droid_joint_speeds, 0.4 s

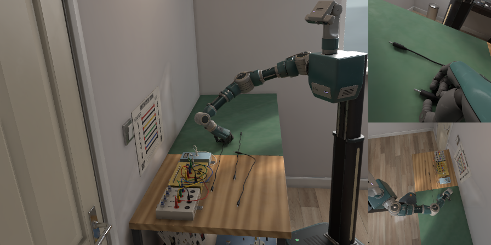R joints 68 42 -99 51 103 -101 -133, 456 -365 -4, -18 -30 -94, -85 53 0, 10, tips 18 29 107, 17 65 108, 6 43 74, -10 40 66, -21 39 59. Torso joints 795. Base. Camera 1259 1410 851, -29 -89 -34, -94 33 -8

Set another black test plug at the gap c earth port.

[-0.01, 0.00, 0.00, -0.01, 0.00, 0.00, 0.00, 0.96, 0.001, 0.012, 0.000, 0.004, -0.012, 0.001, 0.000, 0.000, 0.000, 0.000, 0.000, 0.000, 0.000, 0.000, 0.000, 0.000, 0.000, 0.000, 0.000]
